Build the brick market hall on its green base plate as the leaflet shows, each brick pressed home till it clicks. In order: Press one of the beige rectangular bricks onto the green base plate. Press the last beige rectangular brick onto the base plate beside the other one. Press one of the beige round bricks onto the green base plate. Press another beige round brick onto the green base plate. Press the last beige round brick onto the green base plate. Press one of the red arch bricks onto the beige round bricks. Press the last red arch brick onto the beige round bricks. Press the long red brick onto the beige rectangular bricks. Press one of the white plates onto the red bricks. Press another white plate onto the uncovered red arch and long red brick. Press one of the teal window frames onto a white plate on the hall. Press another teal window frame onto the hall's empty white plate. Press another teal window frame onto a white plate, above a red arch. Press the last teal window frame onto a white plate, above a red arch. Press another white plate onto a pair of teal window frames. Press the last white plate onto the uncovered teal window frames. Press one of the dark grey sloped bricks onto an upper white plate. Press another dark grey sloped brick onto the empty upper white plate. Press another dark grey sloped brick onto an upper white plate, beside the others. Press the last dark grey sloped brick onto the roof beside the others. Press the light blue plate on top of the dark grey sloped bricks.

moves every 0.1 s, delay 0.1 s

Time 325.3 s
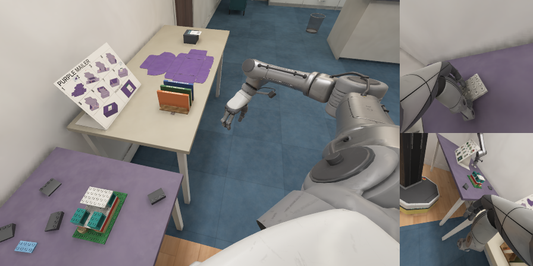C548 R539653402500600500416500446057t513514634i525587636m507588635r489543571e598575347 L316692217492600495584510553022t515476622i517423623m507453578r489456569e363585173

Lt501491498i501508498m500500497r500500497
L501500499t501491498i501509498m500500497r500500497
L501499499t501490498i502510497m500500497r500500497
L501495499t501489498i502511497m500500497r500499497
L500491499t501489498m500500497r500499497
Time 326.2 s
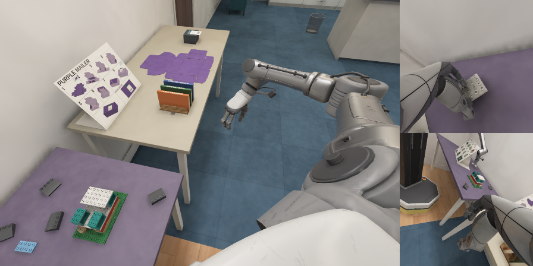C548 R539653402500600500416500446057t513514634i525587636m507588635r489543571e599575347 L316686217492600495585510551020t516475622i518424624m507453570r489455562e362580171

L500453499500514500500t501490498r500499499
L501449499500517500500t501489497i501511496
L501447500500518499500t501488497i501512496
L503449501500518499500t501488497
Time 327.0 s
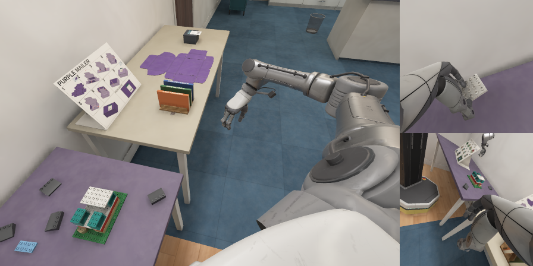C548 R539653402500600500416500446057t513514634i525587636m507588635r489543571e598575347 L320648221491600499599509507021t515475622i517424624m507452568r489454561e362540160

L534493534500518500500
L536495536501519500500
L537496536501519499500
L538496536501518499500
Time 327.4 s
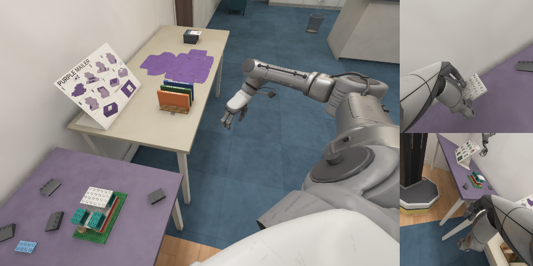C548 R539653402500600500416500446057t513514634i525587636m507588635r489543571e598575347 L333644235490600501597510479021t515475622i517424624m507452568r489454561e362540161

L538497537500518500500
L538497537500519500500
L537497536501519499500
L537496536501519499500
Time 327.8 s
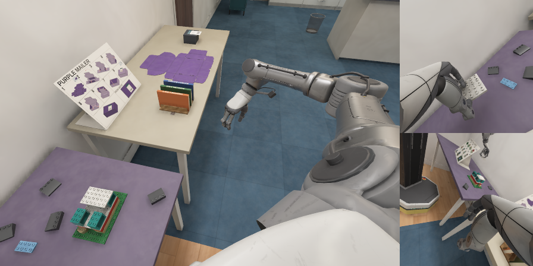C548 R539653402500600500416500446057t513514634i525587636m507588635r489543571e598575347 L350643251491600504588510454021t515475622i517424624m507452568r489454561e359548165

L537496537501518500500
L537496537501518500500
L537496536500519500500
L537496536500519499500
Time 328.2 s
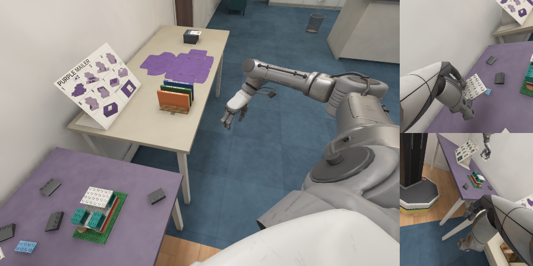C548 R539653402500600500416500446057t513514634i525587636m507588635r489543571e598575347 L365641267493600506572510431021t515475622i517424624m507452568r489454561e357558172

L537497536501518499500
L537496536501518499500
L537496536500519500500
L537497536500519500500
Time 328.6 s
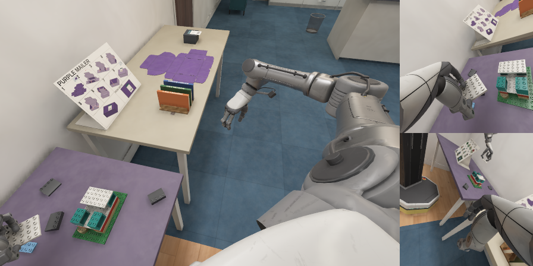C548 R539653402500600500416500446057t513514634i525587636m507588635r489543571e598575347 L381640284495600508551509414021t516475622i517424624m507452568r489454561e354568184

L534500534501518499500
L530505530501518499500
L523516522501519499500
L516527514501519499500
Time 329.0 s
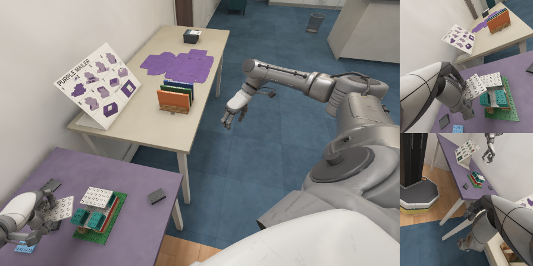C548 R539653402500600500416500446057t513514634i525587636m507588635r489543571e598575347 L396640298497600508525509404021t516475622i517424624m507452568r489454561e354576199

L508538506501518499500
L501543501501518500500
L499538498500516500500
L498529498500513499500
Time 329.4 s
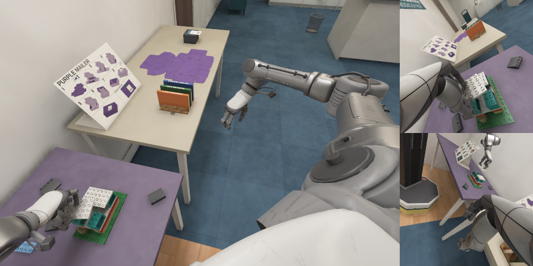C548 R539653402500600500416500446057t513514634i525587636m507588635r489543571e599575347 L401655303500600509497509400021t516475622i517424624m507452568r489454561e355580204

L498518498500509499500
L499509498501506500500
hold
hold
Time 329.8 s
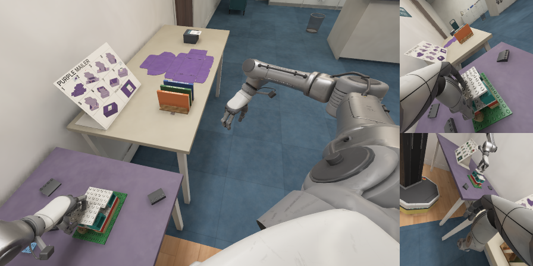C548 R539653402500600500416500446057t513514634i525587636m507588635r489543571e599575346 L401664303501600509482509402021t515475622i517424624m507452568r489454561e354579206

hold
hold
hold
L500503498499501499500
L500506498499502498500e498493511
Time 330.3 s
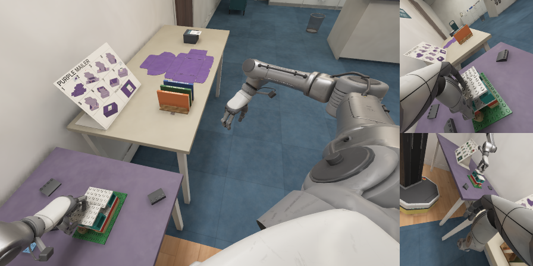C548 R539653402500600500416500446057t513514634i525587636m507588635r489543571e599575347 L401664303501600510482510402021t515475622i517424624m507452568r489454561e354579207

L500508499499502498500e498492514
L499509499499502499500e499495513
L501507500e499496511
L501503501e499496510
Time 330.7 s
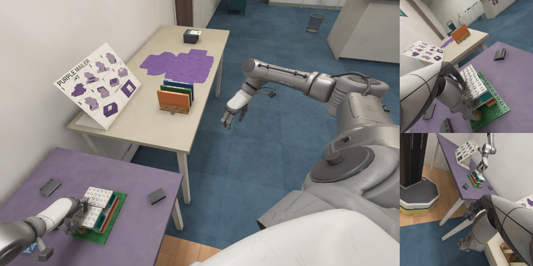C548 R539653402500600500416500446057t513514634i525587636m507588635r489543571e599575347 L401668303504600508479508403021t515475622i517424624m507452568r489454561e354576210

L501502500e500498508
L501502500e500498508
Le500498506
hold
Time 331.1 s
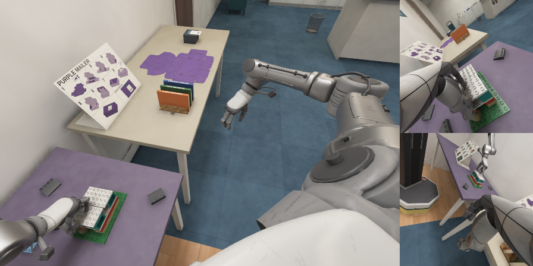C548 R539653402500600500416500446057t513514634i525587636m507588635r489543571e598575347 L400668304504600508479508403021t515475622i517424623m507452568r489454561e353575213

hold
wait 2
L501502500
hold
L502501500
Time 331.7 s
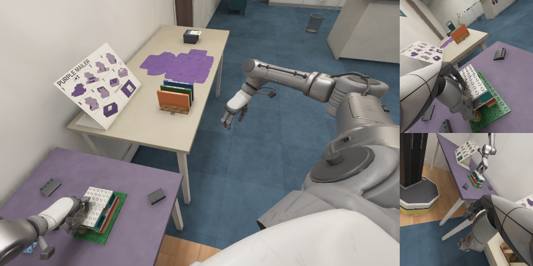C548 R539653402500600500416500446057t513514634i525587636m507588635r489543571e598575347 L401669304504600508479508403021t515475622i517424623m507452568r489454561e353574214

L502501501
hold
L501501499
hold
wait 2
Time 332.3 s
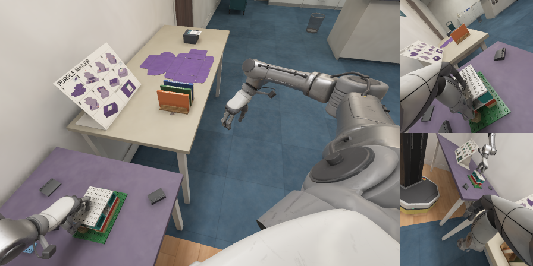C548 R539653402500600500416500446057t513514634i525587636m507588635r489543571e598575347 L401669304504600508479508403022t515475622i517424623m507452568r489454561e353575214

Lt501494499i501506499
Lt500499500i500501500
Lt500501500i500499500
hold
Lt500502500i500498500
Lt500502500
Lt499503500i499496501
Li499496501
L501500499i499496501
Li499496501
L501498499i499496501
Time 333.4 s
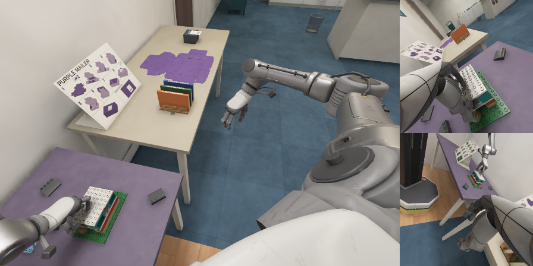C548 R539653402500600500416500446057t513514634i525587636m507588635r489543571e599575347 L401669304504600508479508403026t515479622i517422623m507452568r489454561e353575214

L501495499
L500491499
L499487498499500500500i500501500m500501504r500501503
L497487494498500501500m500501506r500502506
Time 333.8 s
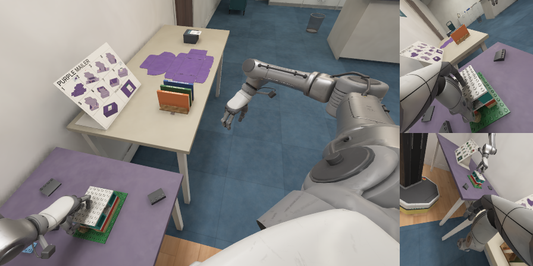C548 R539653402500600500416500446057t513514634i525587636m507588635r489543571e599575347 L401667304504600508479508403028t515479622i516418624m507452568r489454561e353574214

L494492490496500502500t500499500i500502500m500500506r500503507
L492497489495500502500m500500507r500502507
L493498492495499502500m500500506
L496499494r500500503
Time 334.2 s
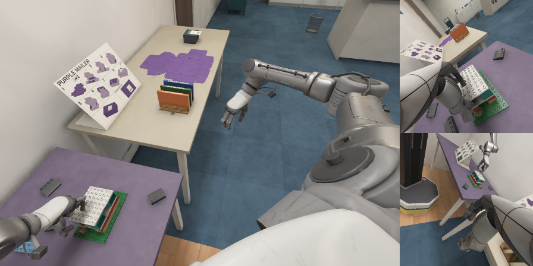C548 R539653402500600500416500446057t513514634i525587636m507588635r489543571e599575347 L399664301502600503479503402026t515479622i517420624m507452575r489457568e352568213

L499499497499500501500m500500503
hold
hold
Lr500500501
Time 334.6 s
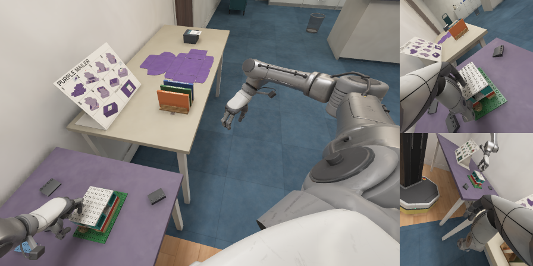C548 R539653402500600500416500446057t513514634i525587636m507588635r489543571e599575347 L398664300500600500479500402026t515478622i517420624m507453580r489457571e352567213

Lt501492502i500490502m499500506r500500502
Lt505467504i502465503m498489534r500501517
Lt510440495i506443494m497442555r497473551
Lt514429479i510440481m498395532r493418552
Lt511448476i509460479m500393495r492394521
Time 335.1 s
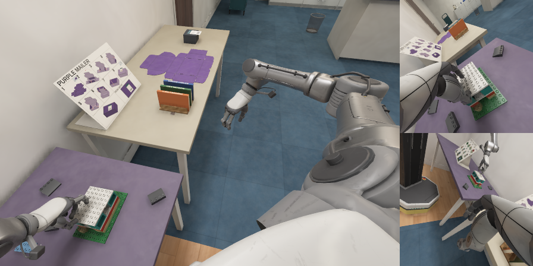C548 R539653402500600500416500446057t513514634i525587636m507588635r489543571e599575347 L398664300500600500479500402022t521438626i520375625m504425630r488450607e352567213

Lt506474483i507482486m501434474r495410483
Lt502490491i504496496m501487491r499467484
Lt500499499i501521515m500510508r500493494
Lt498509506i497576517m500556524r502530517
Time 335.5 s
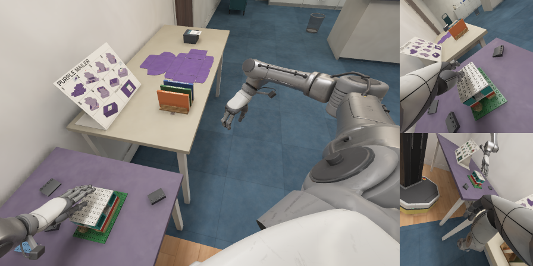C548 R539653402500600500416500446057t513514634i525587636m507588635r489543571e599575347 L398664300500600500479500402038t530399605i529348607m505340616r482350612e352567213

Lt496520507i494603481m501602496r505584509
Lt495526505i495581446m501601453r507606468
Lt497518500i496550446m500563437r506578440
Lt498509501r503528443
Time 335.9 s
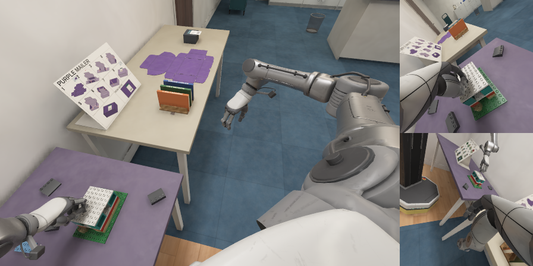C548 R539653402500600500416500446057t513514634i525587636m507588635r489543571e599575347 L398664300500600500479500402000t525421610i525420626m505452601r488450607e352567213

Lt499505503m500502485
Lt499504506i497524457m500500496r500499491
L500500499t499504507m500500497
L500503499t499503507r500500498
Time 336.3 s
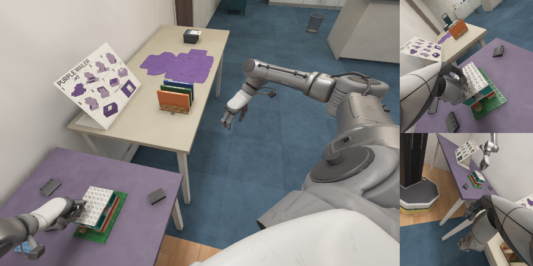C548 R539653402500600500416500446057t513514634i525587636m507588635r489543571e599575347 L398664300500600500479500402000t525427601i525433615m506457574r489459565e352567213

L500507499i497521459m500500497
L501513498t500500506
L501516498t499501507m500500498
L501516499i498518460m500500498
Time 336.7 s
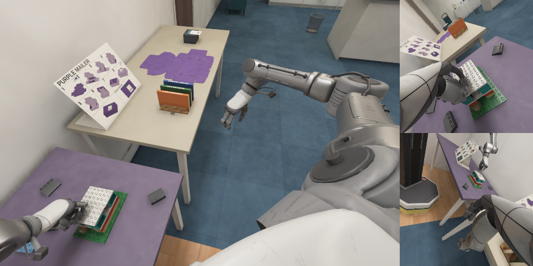C548 R539653402500600500416500446057t513514634i525587636m507588635r489543571e599575347 L398668299500600500479500402000t525429601i525436615m506457572r489459563e352570214

L500514499t499500506m500500498
L500514498t499500506
L499518498t499501507i498516462
L499519497t499503509
